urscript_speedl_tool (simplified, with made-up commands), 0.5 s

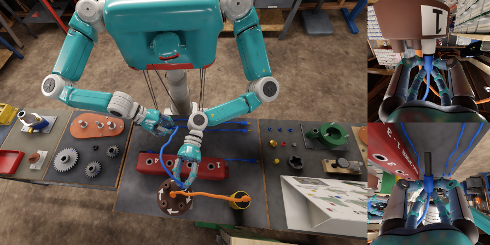R -106 629 296, 70 70 -13, 62 -51 59, 16, tips 0 -18 121, 18 0 122, 0 11 122, -10 0 122. L -52 590 83, -26 12 -96, 71 69 -10, 16, tips 0 16 123, 17 0 123, 0 -13 122, -13 0 123. Base. Camera 1628, -7 89 46, 100 8 0

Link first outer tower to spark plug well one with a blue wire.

right: speedl(in_tool([0.000, 0.000, 0.000, 0.00, 0.00, 0.00]), a=5)
right: rq_move(253)
right: set_thumb([0.000, 0.000, 0.000])
right: set_index([0.000, 0.000, 0.000])
right: set_middle([0.000, 0.000, 0.000])
right: set_ring([0.000, 0.000, 0.000])
left: speedl(in_tool([0.007, 0.007, -0.001, 0.02, -0.24, -0.03]), a=5)
left: rq_move(253)
left: set_thumb([0.000, 0.000, 0.000])
left: set_index([0.000, 0.000, 0.000])
left: set_middle([0.000, 0.000, 0.000])
left: set_ring([0.000, 0.000, 0.000])
set_base([0.000, 0.000, 0.000])
